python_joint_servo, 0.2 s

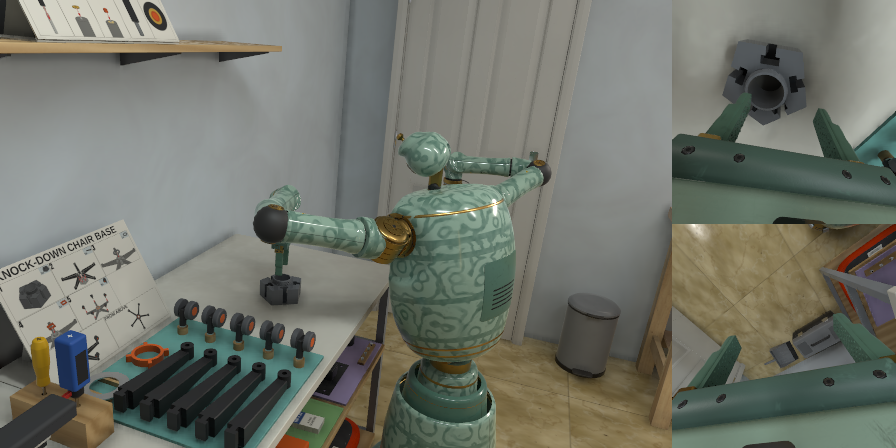R joints 61 113 -37 133 142 -105 60, 328 -429 161, 0 -1 -100, 0 100 -1, 110. L joints 136 67 -118 124 132 -103 123, 442 307 115, -1 2 -100, -60 80 2, 75. Torso joints 188. Base. Camera -707 1353 791, 63 -70 -32, -73 -68 7
right.servo_j([1.058, 1.974, -0.637, 2.326, 2.471, -1.829, 1.056])
right.gripper.move(0.110)
left.servo_j([2.374, 1.167, -2.052, 2.164, 2.297, -1.796, 2.141])
left.gripper.move(0.075)
torso.move(0.188)
base.move(0.000, 0.000, 0.000)

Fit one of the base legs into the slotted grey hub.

left.servo_j([2.464, 1.356, -2.047, 2.245, 2.393, -1.982, 2.005])
